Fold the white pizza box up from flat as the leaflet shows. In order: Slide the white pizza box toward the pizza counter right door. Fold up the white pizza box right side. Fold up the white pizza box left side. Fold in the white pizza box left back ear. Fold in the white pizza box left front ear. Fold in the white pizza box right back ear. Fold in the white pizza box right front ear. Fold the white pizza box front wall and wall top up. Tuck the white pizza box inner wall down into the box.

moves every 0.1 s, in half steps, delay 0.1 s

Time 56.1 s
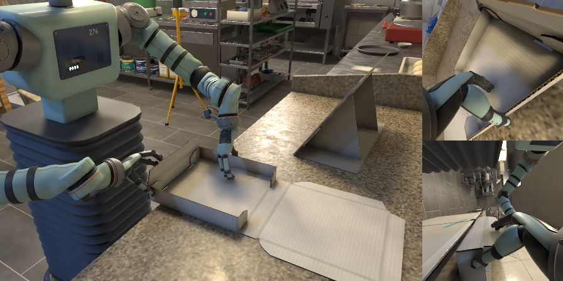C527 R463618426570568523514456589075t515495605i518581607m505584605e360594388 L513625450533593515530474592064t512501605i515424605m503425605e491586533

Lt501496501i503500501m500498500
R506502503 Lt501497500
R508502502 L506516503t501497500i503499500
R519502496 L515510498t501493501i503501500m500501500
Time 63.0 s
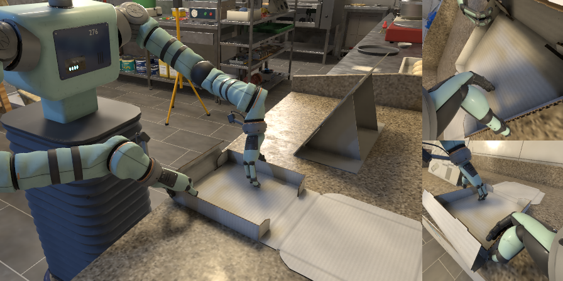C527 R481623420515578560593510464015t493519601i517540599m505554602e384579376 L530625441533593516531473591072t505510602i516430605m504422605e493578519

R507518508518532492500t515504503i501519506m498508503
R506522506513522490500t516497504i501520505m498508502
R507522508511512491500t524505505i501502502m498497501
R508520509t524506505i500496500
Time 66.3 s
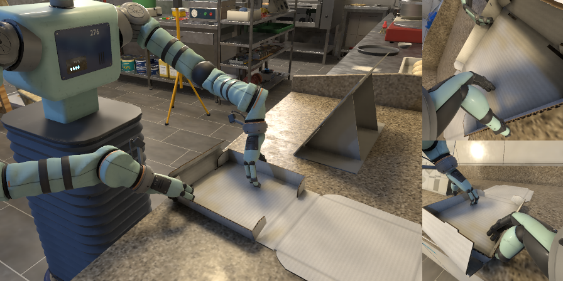C527 R481624418528573562589504455020t491523600i518557605m505555604e378585378 L530625441533593516531473591072t505511602i517430605m504422605e494578519

Rt530493505m498512501
Rt531496503
Rt532496502i500502500m497506500
R502494503t533495501i500505500m497507500
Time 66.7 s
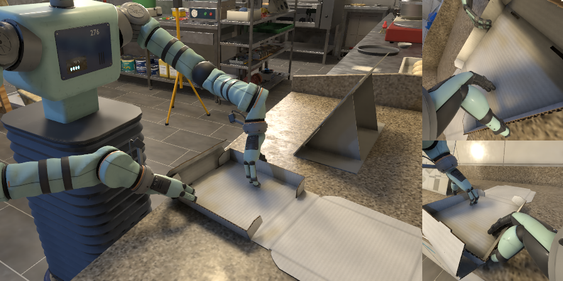C527 R481625418528573562589504455033t498517602i518559605m505565605e378585379 L530625441533593516531473591072t504511602i518430605m504422605e494578519

R499488498t534496500
R499480494t534494499i500506500m496508499
R500474491t534495499
R501464490t534491498i500506500m495510499
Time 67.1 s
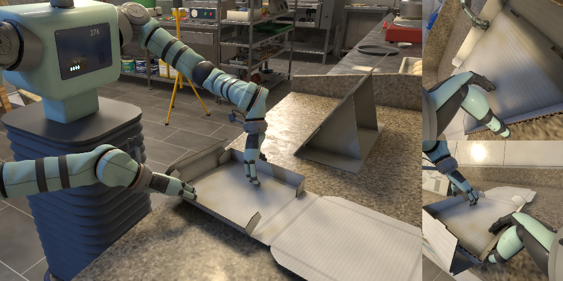C527 R480622417528574561590502456041t504514603i518566605m506570605e377583377 L530624441533593515531474591073t505512602i517431605m504422605e494578519

R499456489506504506500i500504500m495507499
R494446494499498507500t533487498i500508500m494511499
R492440502491492508500t531485496i500512500m493515498
R490454510483488510500t528483495i500514500m492517498 Lt507487503i501488501
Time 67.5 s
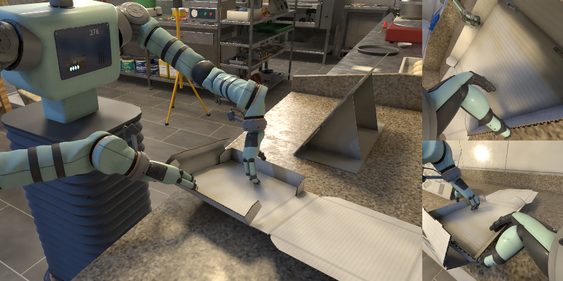C527 R479612416524577559592501461067t518499604i518575605m504583604e378576372 L529623440533593515531474591070t506512602i516434605m503424605e494577519

R491474517478484510500t522488495
R491488521475478509500t489498503m502499502 Lt510483504i500499500
R491490521473476509500t481504505m505493502 Lt510478504i500503500m500502500
R491492521472476507500t483506504m505492502 Lt510475504i500506500m500503500
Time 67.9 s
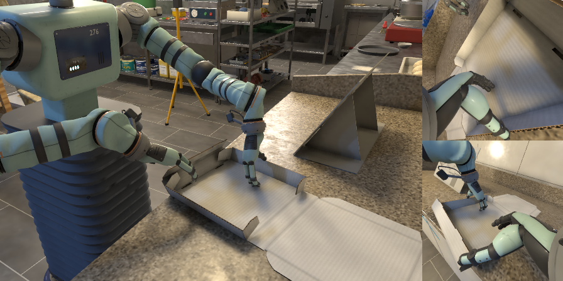C527 R476608420511588546597501476080t526490603i518585605m501589604e383569370 L530624441535592519530470591077t503512601i518423605m503422605e494577518

R491492521472474504500t487505502 Lt510474504i500507501m500503500
R492492518475472500500 Lt510474504i500505501m500502500
R494494515477472499500t495501500 Lt510475504i500503500m500503500
R495496512478470498500 Lt510481504i500499500m500501500
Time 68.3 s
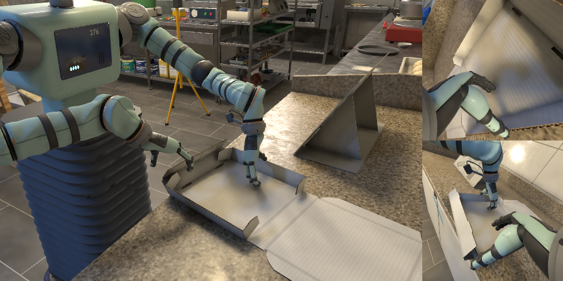C527 R473607424502596529600499496077t514494605i518585605m503585605e389565369 L530624441536591520529469590071t502511601i517430606m503426605e494577518

R496496509479468496500
R497496506480468493500 Lt511488503i500490499m500494500
R497498506483468491500 Lt513485504i500488499
R498498504487474493500 Lt515483504i501487499m500496500
